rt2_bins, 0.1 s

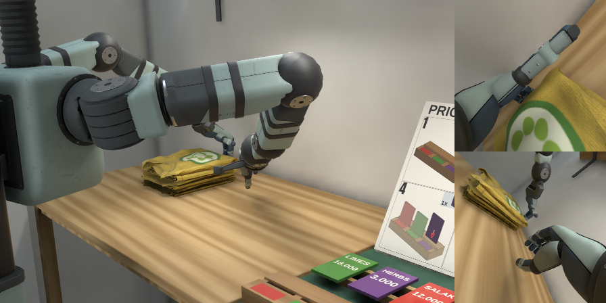R 542 -120 60, 36 31 -88, 66 58 48, 28, tips 13 19 104, 18 60 105, 3 60 105, -10 60 102. L 686 67 42, -4 1 -100, -97 24 4, 32, tips 103 -4 28, 19 -48 106, 4 -50 105, -10 -51 102. Base. Camera -589 -969 465, 76 61 -23, 61 -79 -5

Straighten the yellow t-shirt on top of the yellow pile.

0 128 128 128 128 128 128 166 128 128 128 128 128 128 128 128 128 128 128 128 128 128 128 128 128 128 143 128 128 128 127 125 128 128 128 128 128 128 128 128 128 128
